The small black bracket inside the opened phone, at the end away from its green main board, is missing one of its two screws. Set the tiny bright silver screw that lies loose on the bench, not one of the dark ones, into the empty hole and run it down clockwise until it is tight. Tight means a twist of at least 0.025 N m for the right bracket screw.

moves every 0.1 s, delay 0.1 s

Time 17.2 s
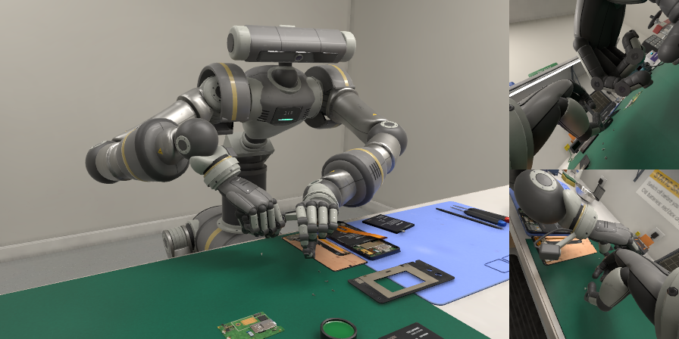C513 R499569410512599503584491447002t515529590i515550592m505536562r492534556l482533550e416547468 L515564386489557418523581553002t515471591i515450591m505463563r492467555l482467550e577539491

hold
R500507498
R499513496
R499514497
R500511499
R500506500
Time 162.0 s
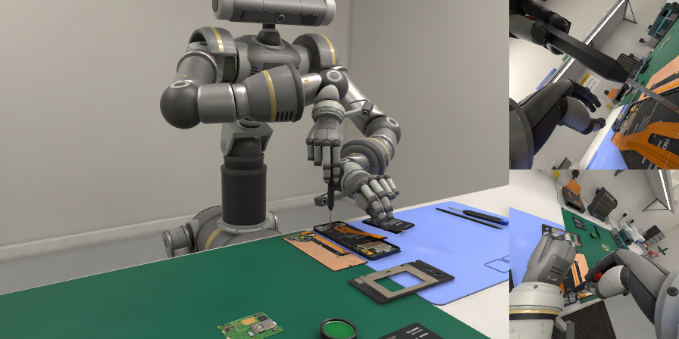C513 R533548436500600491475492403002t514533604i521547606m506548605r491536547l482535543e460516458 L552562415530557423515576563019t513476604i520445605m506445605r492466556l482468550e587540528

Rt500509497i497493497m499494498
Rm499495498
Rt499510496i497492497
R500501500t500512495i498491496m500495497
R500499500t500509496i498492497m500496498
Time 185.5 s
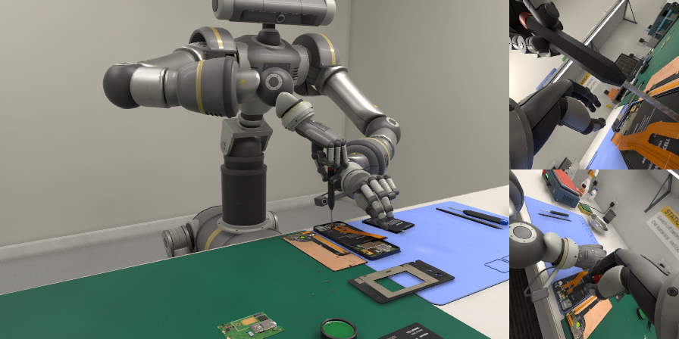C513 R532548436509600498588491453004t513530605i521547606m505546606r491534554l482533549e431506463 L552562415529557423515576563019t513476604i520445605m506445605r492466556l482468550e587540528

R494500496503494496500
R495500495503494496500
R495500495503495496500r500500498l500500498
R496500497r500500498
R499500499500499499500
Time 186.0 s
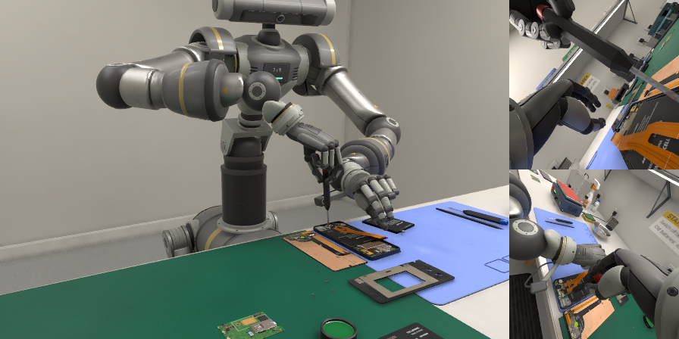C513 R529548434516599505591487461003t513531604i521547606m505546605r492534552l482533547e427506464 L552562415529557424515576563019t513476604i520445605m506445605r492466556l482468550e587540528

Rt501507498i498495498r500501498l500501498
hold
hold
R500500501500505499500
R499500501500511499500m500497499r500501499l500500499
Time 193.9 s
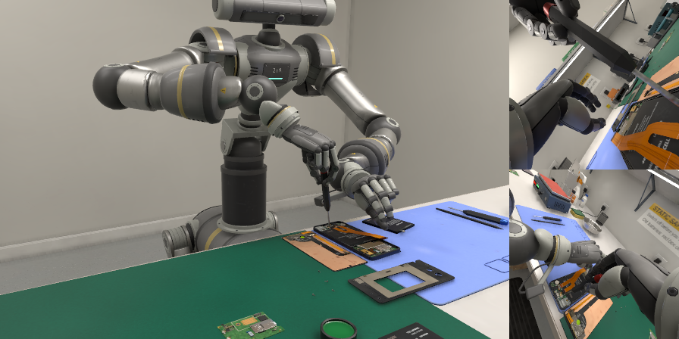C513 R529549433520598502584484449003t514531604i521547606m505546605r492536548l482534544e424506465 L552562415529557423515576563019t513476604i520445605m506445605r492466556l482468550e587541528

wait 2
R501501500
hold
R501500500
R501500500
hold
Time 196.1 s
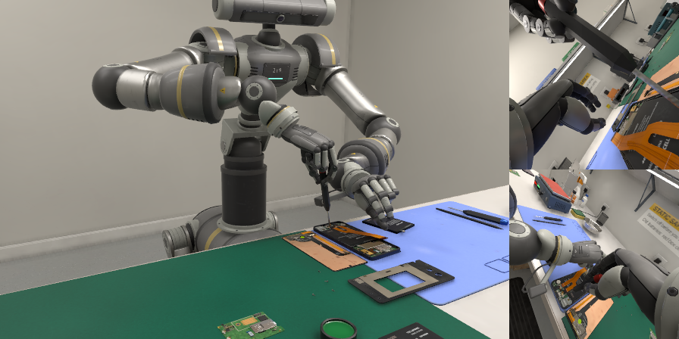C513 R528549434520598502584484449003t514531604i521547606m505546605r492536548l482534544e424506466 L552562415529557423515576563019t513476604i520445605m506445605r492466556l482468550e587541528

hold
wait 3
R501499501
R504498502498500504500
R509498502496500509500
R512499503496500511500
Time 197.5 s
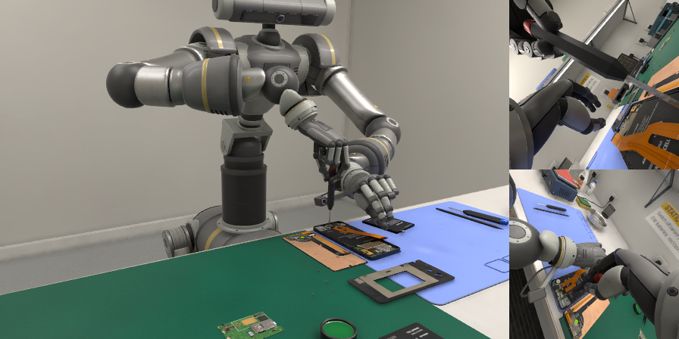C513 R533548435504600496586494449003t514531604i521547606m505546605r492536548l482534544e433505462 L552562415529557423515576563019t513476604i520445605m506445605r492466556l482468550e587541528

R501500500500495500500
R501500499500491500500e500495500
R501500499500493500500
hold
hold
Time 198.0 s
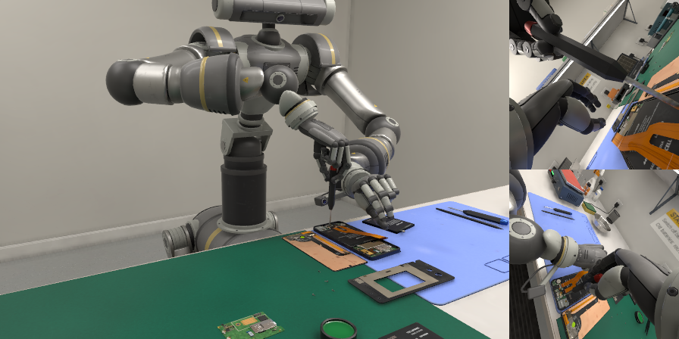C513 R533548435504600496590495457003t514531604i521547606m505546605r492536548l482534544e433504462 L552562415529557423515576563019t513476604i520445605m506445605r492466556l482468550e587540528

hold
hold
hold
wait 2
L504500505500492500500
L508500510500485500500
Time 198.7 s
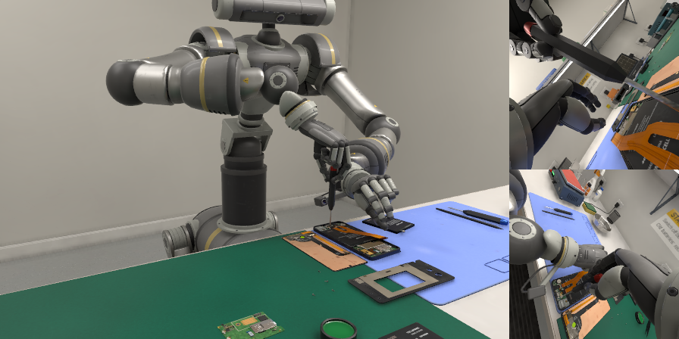C513 R533548435504600496590495457003t514531604i521547606m505546605r492536548l482534544e433504462 L552562415529557423515576563019t513476604i520445605m506445605r492466556l482468550e587540528

L509501513500482500500
L509500514500481500500e489508499
L507500515500481500500e488507497
L506500515500481499500
L506500515500481499500
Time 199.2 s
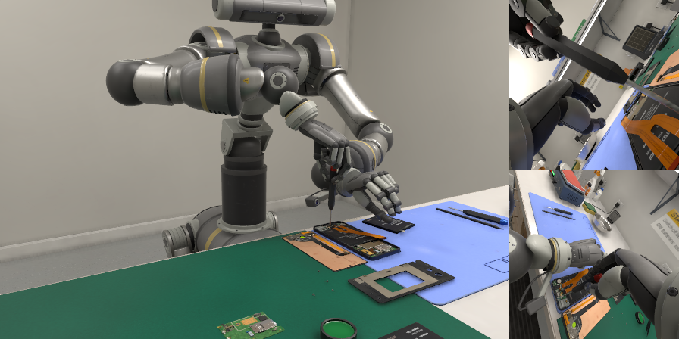C513 R533548435504600496590495457003t514531604i521547606m505546605r492536548l482534544e433504461 L558562422552557437494576564019t513476604i520445605m506445605r492466556l482468550e582545528

L505500515500481500500
L503501516500481500500
L502500515500483500500
L501500509500489500500
hold
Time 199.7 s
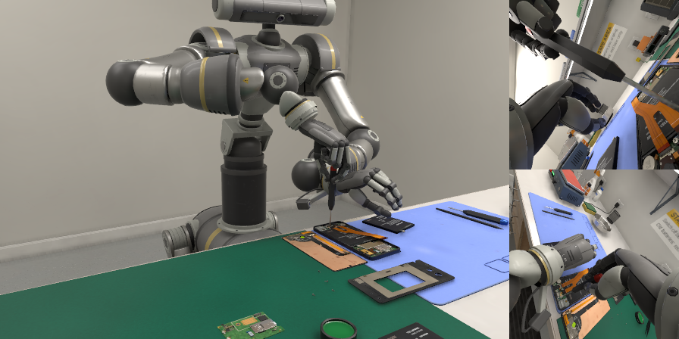C513 R533548435504600496590495457003t514531604i521547606m505546605r492536548l482534544e433504461 L561562431570557458473576559019t513476604i520445605m506445605r492466556l482468550e572549527

hold
L500500500
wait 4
R500501500
hold
R500500500
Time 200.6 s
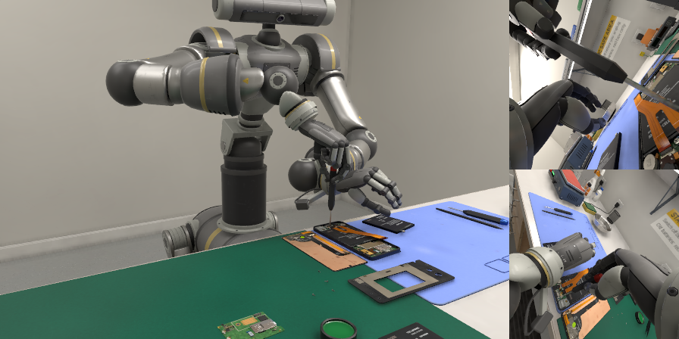C513 R533548435504600496590495457003t514531604i521547606m505546605r492536548l482534544e433504461 L561562432572557460471576558019t513476604i520445605m506445605r492466556l482468550e571549527

hold
Rt500507498m500497499
hold
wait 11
R500500499
hold
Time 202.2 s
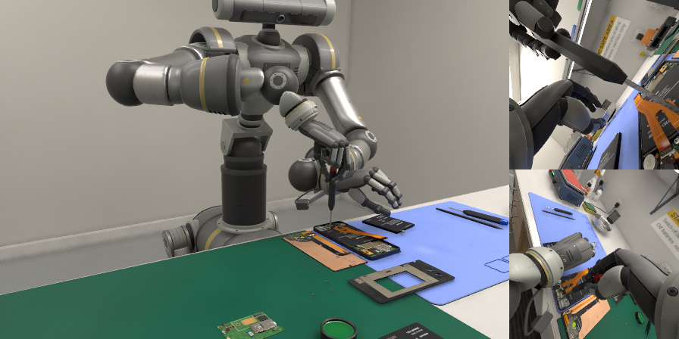C513 R533548435504600496590495457003t514531604i521547606m505546605r492536548l482534544e433504461 L561562432572557460471576558019t513476604i520445605m506445605r492466556l482468550e571549527

hold
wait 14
R499500501
hold
hold
hold
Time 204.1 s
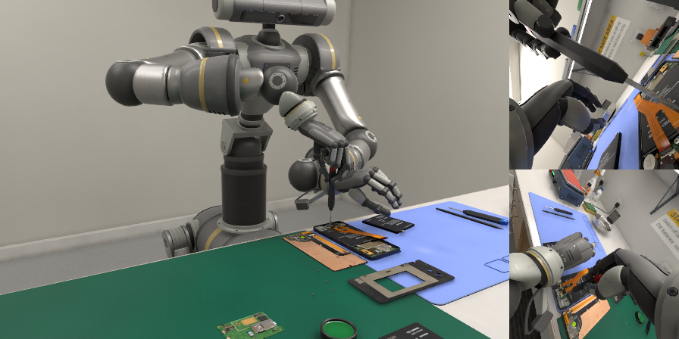C513 R533548435504600496590494457003t514531604i521547606m505546605r492536548l482534544e432504462 L561562432572557460471576558019t513476604i520445605m506445605r492466556l482468550e571549527

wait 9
R501501499
hold
hold
R500500499
hold
hold
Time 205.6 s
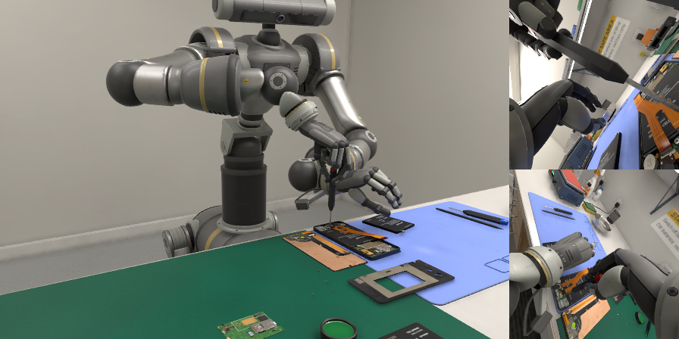C513 R533548435504600496590495457003t514531604i521547606m505546605r492536548l482534544e433504461 L561562432572557460471576558019t513476604i520445605m506445605r492466556l482468550e571549527

hold
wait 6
L499500493500508500500
L498500486500515500500e518494502
L498500484500518500500e521492503
L496500484500519500500e519493504
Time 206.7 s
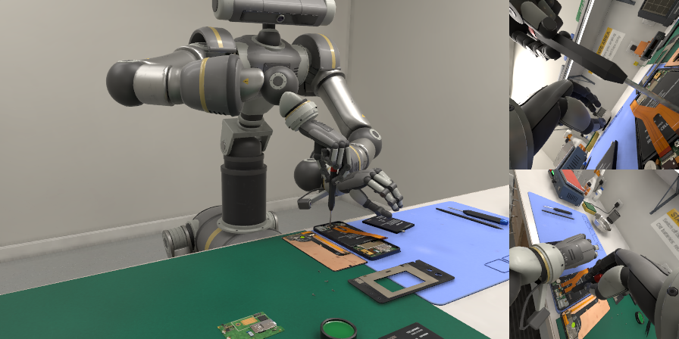C513 R533548435504600496590495457003t514531604i521547606m505546605r492536548l482534544e433504461 L560562428566557450480576561019t513476604i520445605m506445605r492466556l482468550e575548527

L495500485500519500500e517493504
L494500485500519500500e517492502
L493500486500519500500e515491501
L492500486500519500500
L491499487500519500500
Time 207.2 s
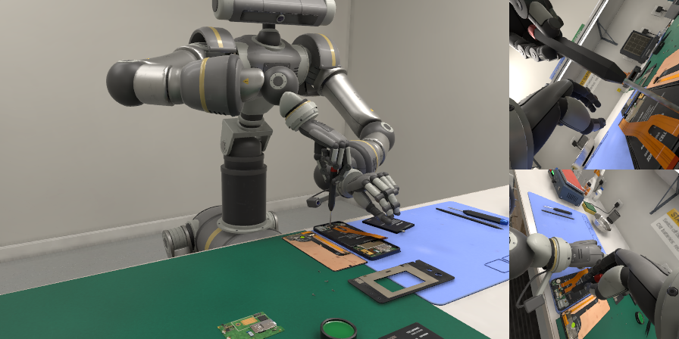C513 R533548434504600496590495457003t514531604i521547606m505546605r492536548l482534544e433504461 L556562419545557431503576564019t513476604i520445605m506445605r492466556l482468550e584544528

L491500489500517501500
L495501493500511501500
L498501497500504500500
hold
L500499500
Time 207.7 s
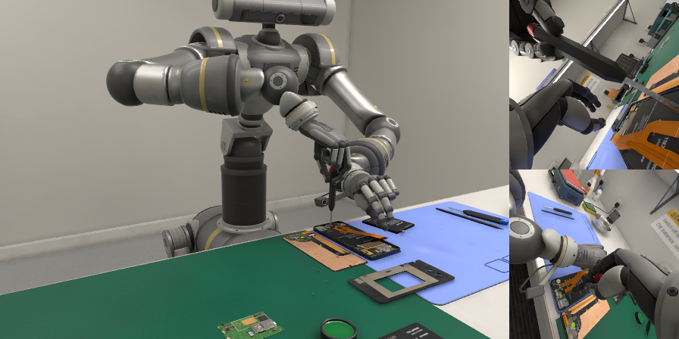C513 R533548435504600496590495457003t514531604i521547606m505546605r492536548l482534544e433504461 L552562415529557423515576563019t513476604i520445605m506445605r492466556l482468550e587541528

hold
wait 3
R500499500
R496499499501500496500
R492500498502500492500
R489501498503501491500
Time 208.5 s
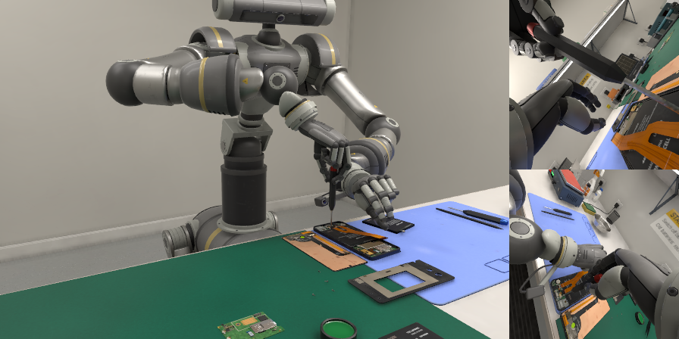C513 R533548434506600497590493457003t514531604i521547606m505546605r492536548l482534544e432504462 L553562415530557423515576563019t513476604i520445605m506445605r492466556l482468550e587541528

R491501498503501491500
R495501498502500494500
R498500499
hold
hold
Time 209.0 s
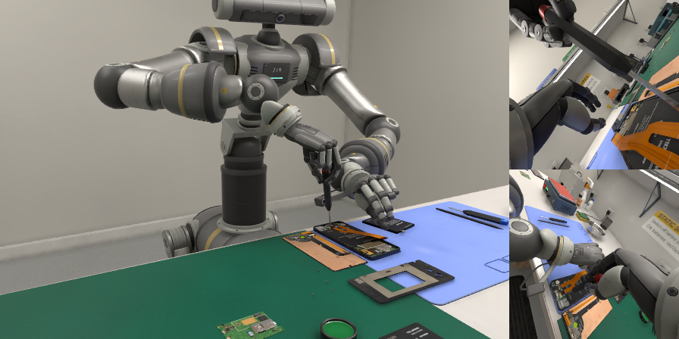C513 R529548434519598500588483456003t514531604i521547606m505546605r492536548l482534544e425506465 L552562415530557423515576563019t513476604i520445605m506445605r492466556l482468550e587541528

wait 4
R500501500
hold
R500501501
hold
hold
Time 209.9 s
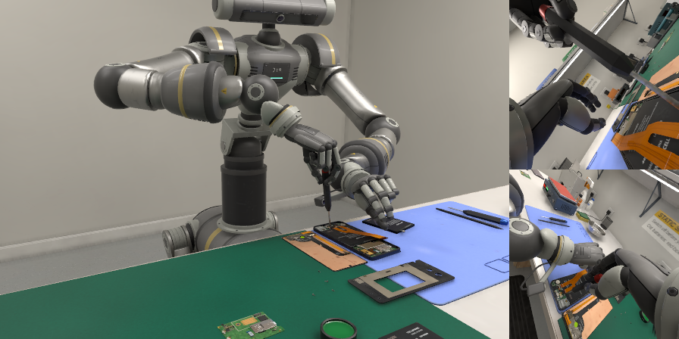C513 R529549434518598500588484456003t514531604i521547606m505546605r492536548l482534544e425506465 L552562415530557423515576563019t513476604i520445605m506445605r492466556l482468550e587541528

hold
R499501500
R499500501
R499500501
R499500501
hold
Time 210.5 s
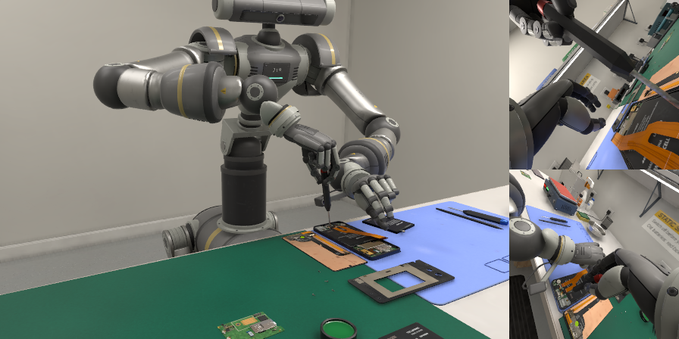C513 R529549434518598500588484456003t514531604i521547606m505546605r492536548l482534544e425506465 L552562415530557423515576563019t513476604i520445605m506445605r492466556l482468550e587541528

R500500501
R500500501
hold
R499500501
Rt499508498i498495499m500496498
hold
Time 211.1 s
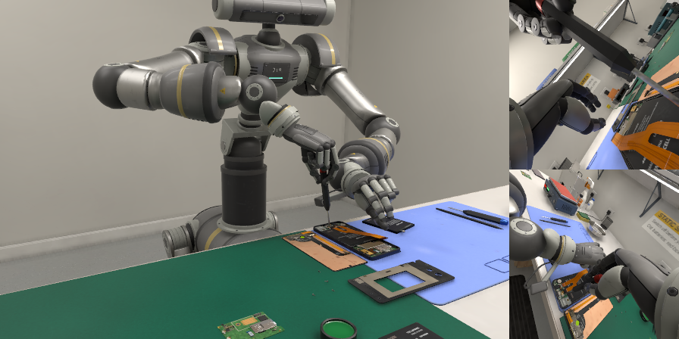C513 R529549435518598500588484456003t514531604i521547606m505546605r492536548l482534544e424506466 L552562415530557423515576563019t513476604i520445605m506445605r492466556l482468550e587541528

hold
hold
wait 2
R501499500500499500500
R502499500500493501500
R503499499499486502500
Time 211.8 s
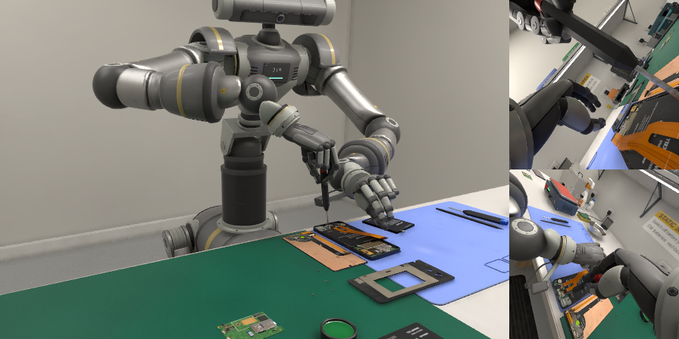C513 R529548435518598501589484457003t513531604i520548606m505546605r492536548l482534544e424506466 L552562415530557423515576563019t513476604i520445605m506445605r492466556l482468550e587541528

R503500498498483502500
R503499498498483502500
R504499499498483502500
R504499500498483502500
R504499500498483502500e512499495
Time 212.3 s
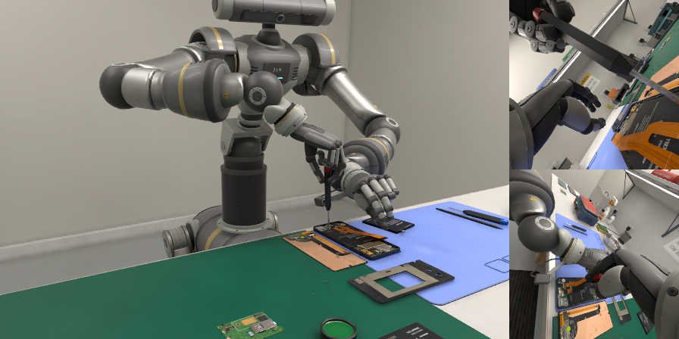C513 R530548434514599503598486484003t513531604i520548606m505546605r492536548l482534544e429506463 L552562415530557423515576563019t513476604i520445605m506445605r492466556l482468550e587541528

R503499500498483502500
R503500500498483501500
R503501501498482501500
R502500501497482501500
R502499501497483501500
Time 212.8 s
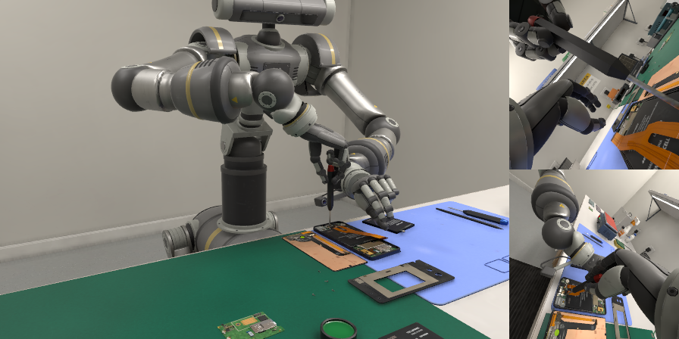C513 R532548435510599503597490520003t513531604i520548606m505546605r492536548l482534544e435507461 L552562415530557423515576563019t513476604i520445605m506445605r492466556l482468550e587541528

R502500501497483502500
R502500501497483501500
R502499502497483501500
R501500502498485501500e512497496
R501500501499491500500
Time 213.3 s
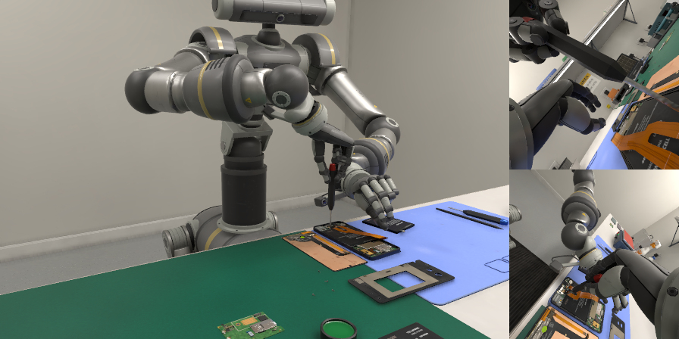C513 R533548435508600500588493547003t513531604i520548606m505546605r492536548l482534544e443508459 L552562415530557423515576563019t513476604i520445605m506445605r492466556l482468550e587541528

hold
R499500500500499500500
hold
R500500500
hold
hold
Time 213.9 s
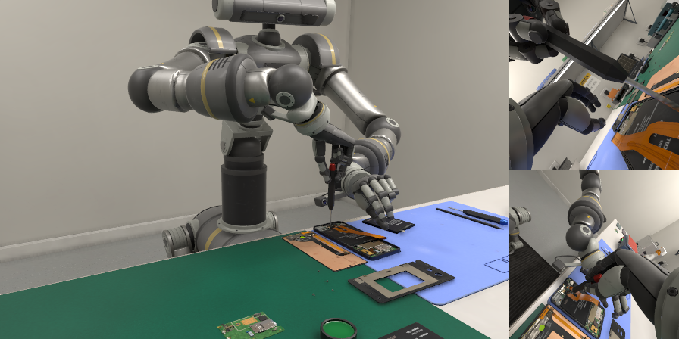C513 R533548435508600500583493555003t513531604i520548606m505546605r492536548l482534544e444507458 L552562415530557423515576563019t513476604i520445605m506445605r492466556l482468550e587541528

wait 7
R499500500
hold
hold
hold
hold
hold
hold
R500500501
hold
R500500501
hold
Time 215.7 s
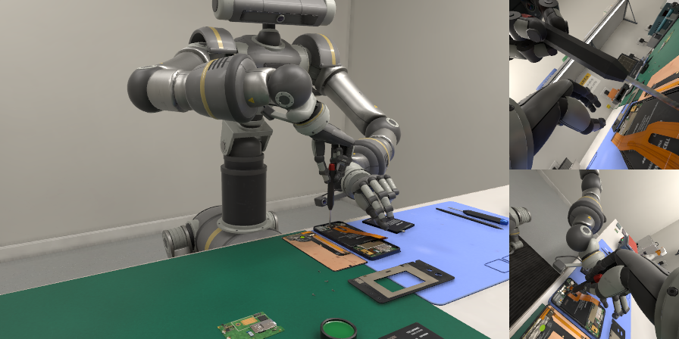C513 R533548436508600500583493555003t513531604i520548606m505546605r492536548l482534544e444507458 L552562415530557423515576563019t513476604i520445605m506445605r492466556l482468550e587541528

hold
hold
hold
hold
R500500499
Ri499494498m500497499
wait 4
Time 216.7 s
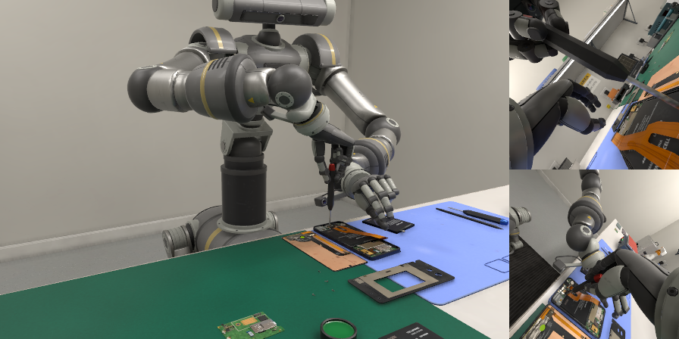C513 R533548436508600500583493555003t513532604i521547606m505547606r492536548l482534544e444507458 L552562415530557423515576563019t513476604i520445605m506445605r492466556l482468550e587541528

hold
R500500500500503500500
R500501501500515500500
R500501501500525500500
R499500501500519499500
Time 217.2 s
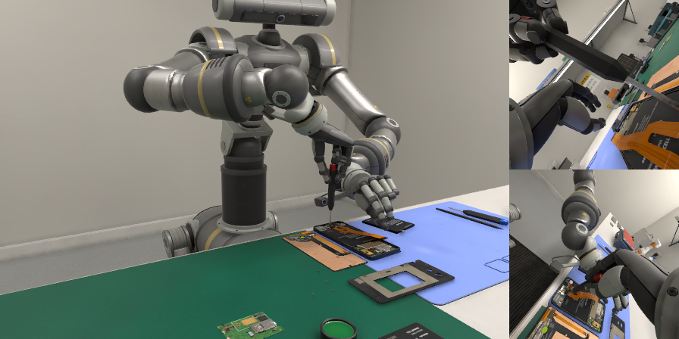C513 R533548436508600499590494542003t513532604i521547606m505547606r492536548l482534544e442507459 L552562415530557423515576563019t513476604i520445605m506445605r492466556l482468550e587541528

hold
hold
R500500500500500500500t501508497m500496498
hold
hold
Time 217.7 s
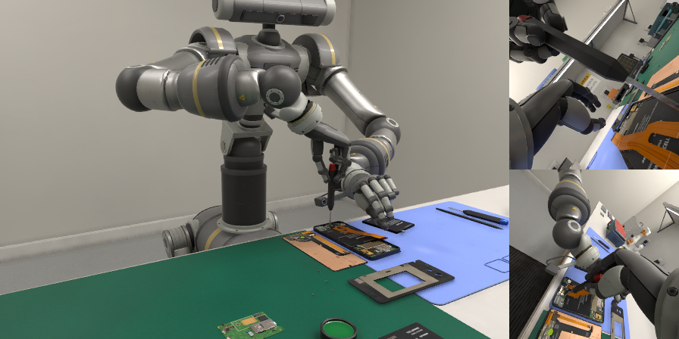C513 R533548436508600498595493531003t513532604i521547606m505546606r492536548l482534544e438507460 L552562415530557423515576563019t513476604i520445605m506445605r492466556l482468550e587541528

R500501500500515500500
R500501500500527499500
R499500501500520499500e488493503
hold
hold
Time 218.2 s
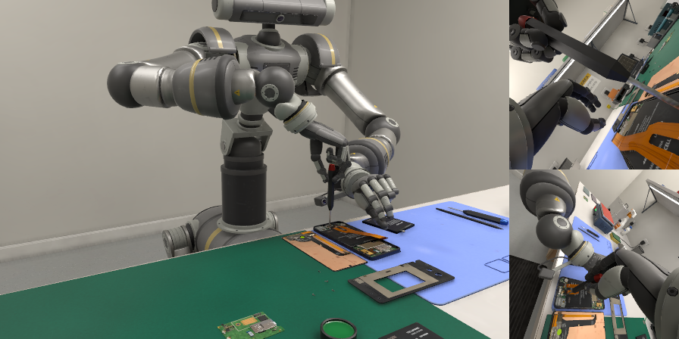C513 R533548436508600496600492506003t513532604i521547606m505546605r492536548l482534544e433505461 L552562415530557423515576563019t513476604i520445605m506445605r492466556l482468550e587541528

R500501500
hold
hold
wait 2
R500501500500515500500
R500501500500527500500
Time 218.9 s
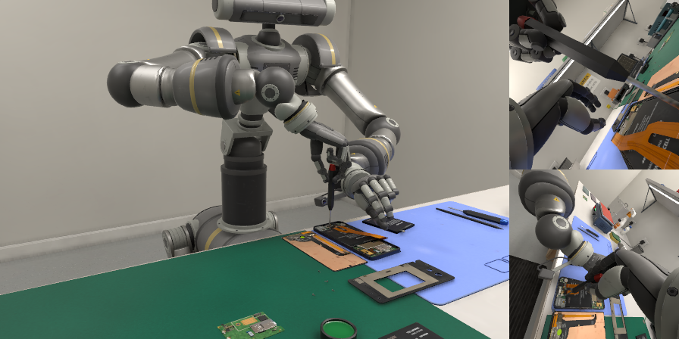C513 R533548436508600496600492503002t513532604i521547606m505546605r492536548l482534544e433505461 L552562415530557423515576563019t513476604i520445605m506445605r492466556l482468550e587541528

R500501501500520499500
hold
R500501499500502500500
hold
R500501500
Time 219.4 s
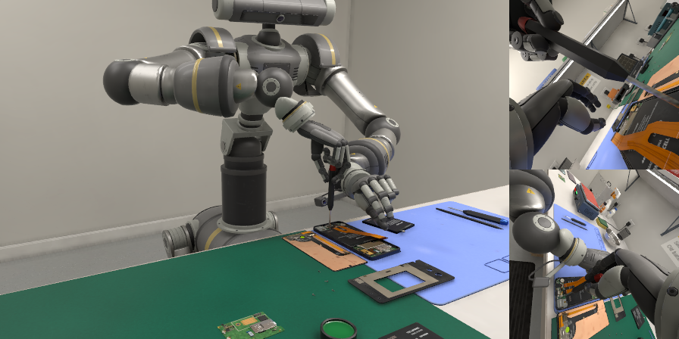C513 R533548436507600494598492479002t513532604i521547606m505546605r492536548l482534544e431504462 L552562415530557423515576563019t513476604i520445605m506445605r492466556l482468550e587541528

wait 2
R500500500t502510497i498492497m500495498r500500499
R500499500t502511497l500501499
R499499499501500498500t502511496
R498499498502500497500i497492497r500501499
R498499498
R499499499
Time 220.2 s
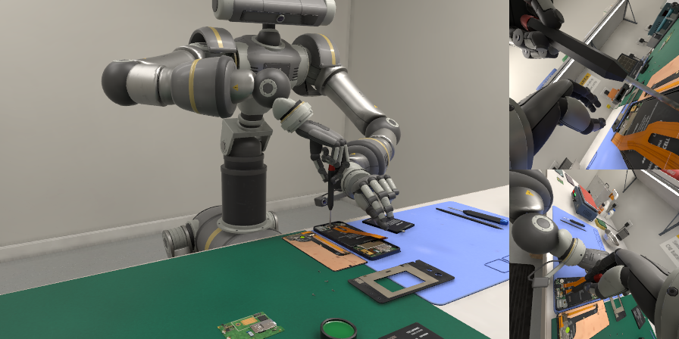C513 R532548435510599496597490479002t514532604i521547606m505546605r492536547l481535543e430504462 L552562415530557423515576563019t513476604i520445605m506445605r492466556l482468550e587541528

hold
hold
hold
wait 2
R501501501500515500500e500507502
R501502501500528500500
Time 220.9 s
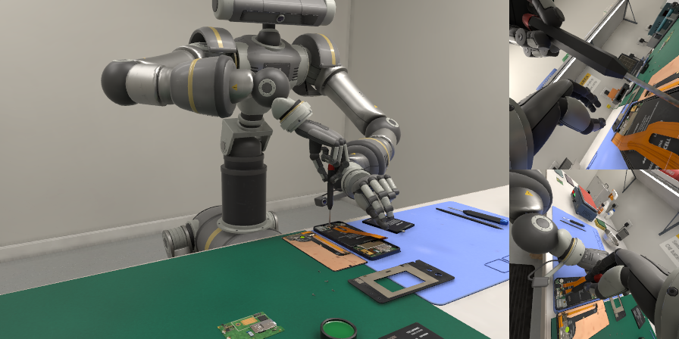C513 R532548435510599496597490479002t514532604i520547606m505546605r492536547l481535543e430504462 L552562415530557423515576563019t513476604i520445605m506445605r492466556l482468550e587541528

R501500501500521499500
R501500500500508500500
R500500500500502500500
R500500500
hold
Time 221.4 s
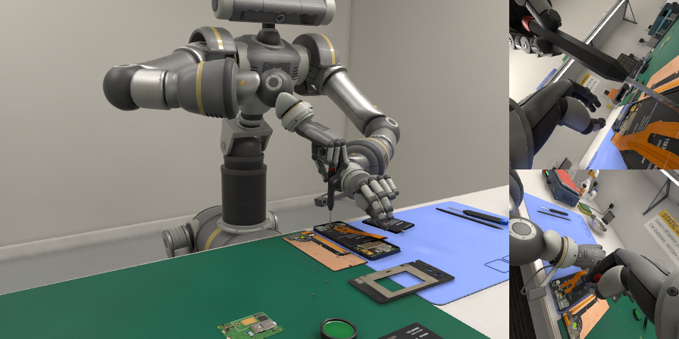C513 R532548436508599493588489453002t514532604i520547606m505546605r492536547l481535543e430507463 L552562415530557423515576563019t513476604i520445605m506445605r492466556l482468550e587540528

Rt500511496i498492497 L500500500
hold
hold
hold
R499500501
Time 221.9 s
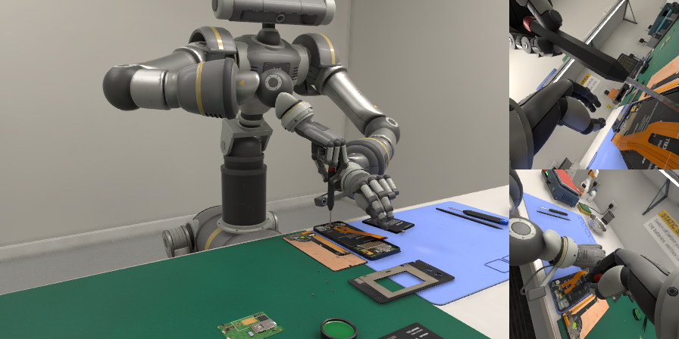C513 R532548435508599493588489453002t514532604i520547606m505546605r492536547l481535543e430507463 L552562415530557423515576563019t513476604i520445605m506445605r492466556l482468550e587540528

hold
R500500500
hold
R500501500
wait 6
R500501499
hold
R500502500
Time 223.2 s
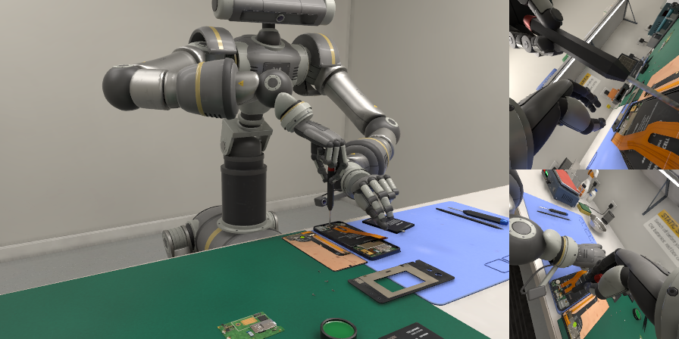C513 R532548435508599493588489453002t514532604i520547606m505546605r492536547l481535543e430507463 L552562415530557423515576563019t513476604i520445605m506445605r492466556l482468550e587540528

R500502500
R500503500
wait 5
R500502500501509500500
R500502500501519501500
R501503501500523501500
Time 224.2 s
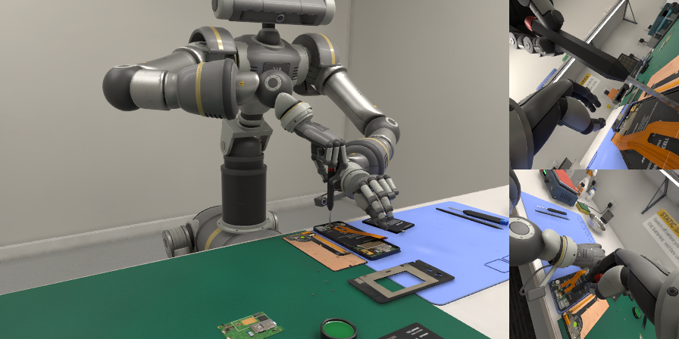C513 R532548435508599493585489449002t514532604i520547606m505546605r492536547l481535543e430507463 L552562415530557423515576563019t513476604i520445605m506445605r492466556l482468550e587540528

R501503501500522500500
R501502500500515500500
hold
R500502500
hold
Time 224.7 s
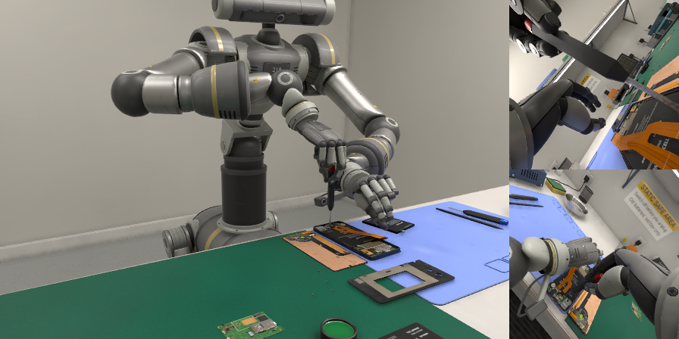C513 R532548436506599491567490426002t513532604i520547606m505546605r492536547l481535543e435510462 L552562415530557423515576563019t513476604i520445605m506445605r492466556l482468550e587540528

hold
hold
R500503500501514500500
R501503501501529501500e523505494
R502503501501535501500
R502503500501536501500
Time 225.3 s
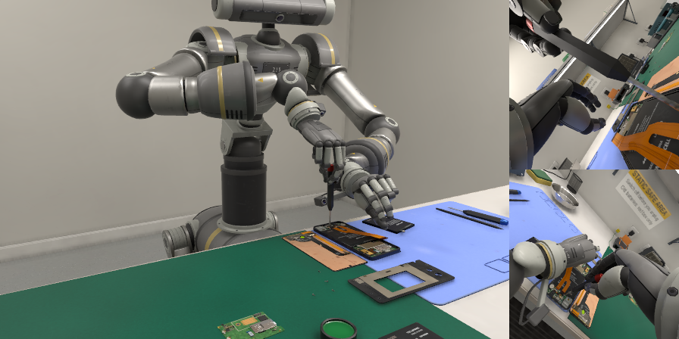C513 R532548436504599491556490418002t513532604i520547606m505546605r492536547l481535543e439511461 L552562415530557423515576563019t513476604i520445605m506445605r492466556l482468550e587540528

R501503500501536501500
R501503501500533501500e535506496
R501503501500521501500
hold
hold
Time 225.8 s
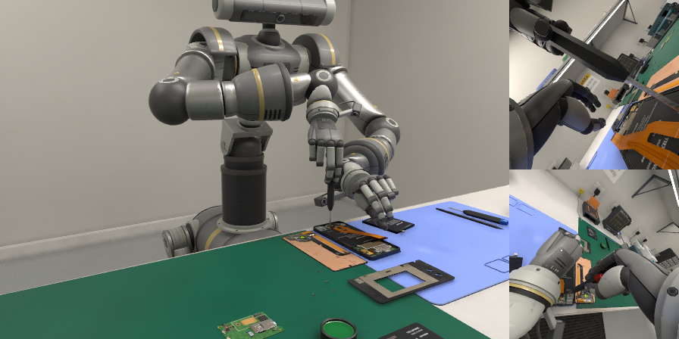C513 R533548436497600491497491400002t513532604i520547606m505546605r492536547l481535543e455514458 L552562415530557423515576563019t513476604i520445605m506445605r492466556l482468550e587541528

hold
hold
R501503500501512500500
R501503500501524500500e523500499
R502503500501528500500e527491498
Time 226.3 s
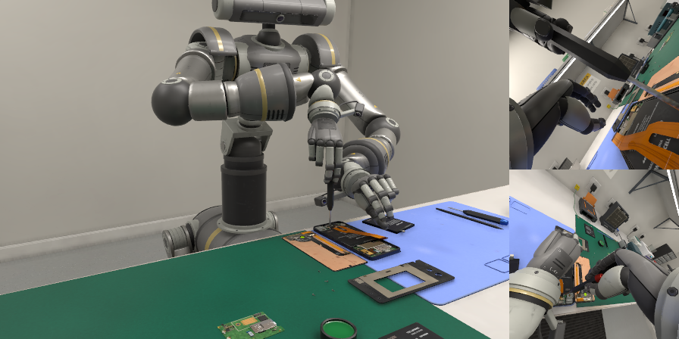C513 R533548436497600492489491401002t513532604i520547606m505546605r492536547l481535543e457514458 L552562415530557423515576563019t513476604i520445605m506445605r492466556l482468550e587541528

R501503500501526500500e524478496
R500503500501517500500e515480496
hold
hold
hold
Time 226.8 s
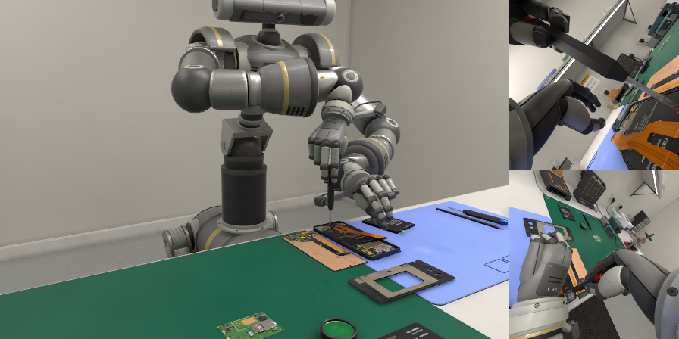C513 R533548436494600494455493411002t513532604i520547606m505546605r492536547l481535543e466507457 L552562415530557423515576563019t513476604i520445605m506445605r492466556l482468550e587541528

hold
hold
R501503500501511500500e511484499
R501503500501523500500e521471498
R501503499500528500500e525470500
R500503499501527500500e522477502
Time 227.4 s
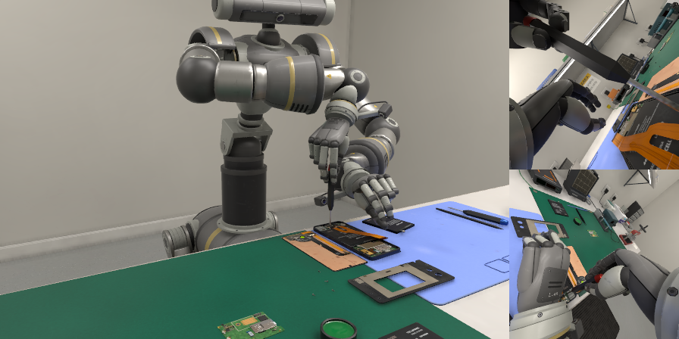C513 R533548436494600496441493419002t513532604i520547606m505546605r492536547l481535543e471501456 L552562415530557423515577562019t513476604i520445605m506445605r492466556l482468550e587541528

R500503499501517500500
hold
R500503500500501500500
hold
hold
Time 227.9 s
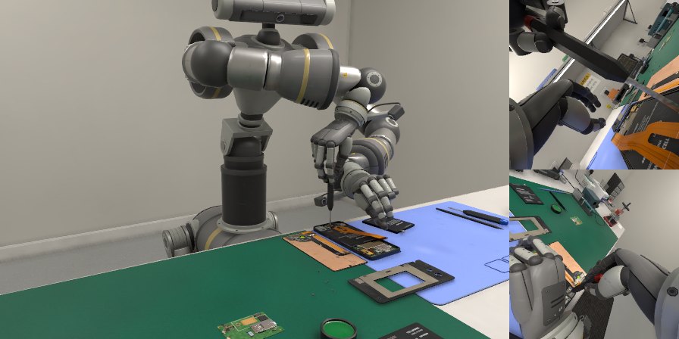C513 R533548436493600498423493437002t513532604i520547606m505546605r492536547l481535543e477495457 L552562415530557423515576563019t513476604i520445605m506445605r492466556l482468550e587541528

R501501500e501495500
R500500500e502491500
R501499500e501491500
R500498500e501492500
hold
